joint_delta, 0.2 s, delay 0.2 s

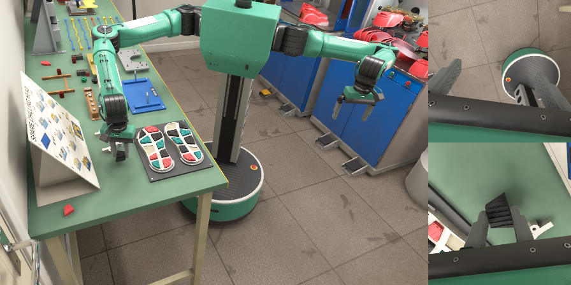R joints 87 36 -99 72 91 -78 22, 714 -265 907, 0 0 -100, 25 -97 0, 34. L joints 104 103 -92 125 -86 101 -141, 346 527 1053, 0 0 -100, 29 -96 0, 110. Torso joints 647. Base. Camera 1475 225 1700, -76 -15 -63, -27 96 9

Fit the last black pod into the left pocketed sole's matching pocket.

R526518492627495487466488 B500500500
